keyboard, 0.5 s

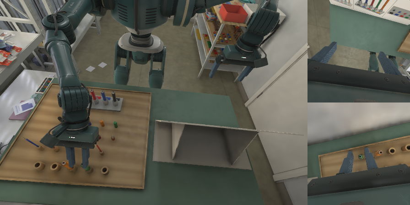R -190 487 113, -4 82 -57, -100 -1 5, 30. L 327 377 429, 0 100 0, -100 0 6, 110. Base. Camera 1420, 7 80 59, 100 -9 0

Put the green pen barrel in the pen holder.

R> f38 w1
